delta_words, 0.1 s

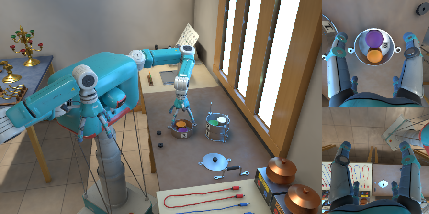R -260 599 796, 0 100 0, 56 0 83, 126, tips 0 -73 123, 72 0 123, 0 72 123, -72 0 123. L 92 870 1251, 1 100 0, -63 1 -77, 126, tips 0 79 120, 79 0 120, 0 -79 120, -78 0 120. Base. Camera 1761, -1 54 84, 100 3 0

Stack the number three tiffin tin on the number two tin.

R right 0 L right 1 down 5 tipaway 0t500500500i500500500m500500500r500500500 B500500500
